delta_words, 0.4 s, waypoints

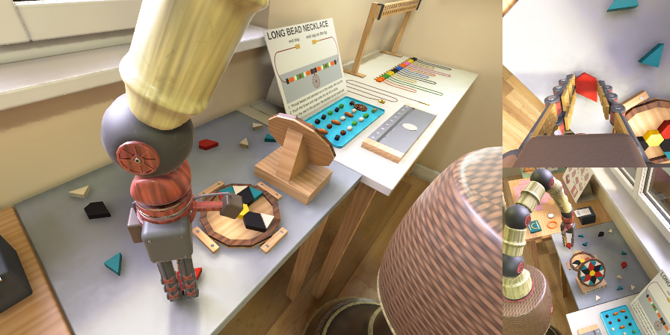R -92 414 208, -1 100 0, -21 0 98, 36. Camera 1202, 3 64 77, 100 -5 0

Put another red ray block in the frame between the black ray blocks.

R right 4 up 21 away 5 cw 1 close 3
